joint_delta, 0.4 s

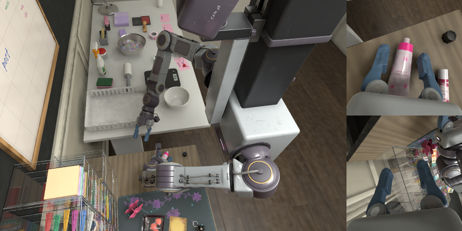R joints 79 60 45 108 -12 -4 -112, 352 -157 117, 37 72 -58, -85 52 10, 40. L joints 71 -16 13 59 -31 -29 79, 251 -85 18, -43 -61 -66, -81 58 0, 46. Torso joints 630. Base. Camera 316 394 1049, -12 -57 -81, -99 16 3

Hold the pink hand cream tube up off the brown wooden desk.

L499500500499500499500477
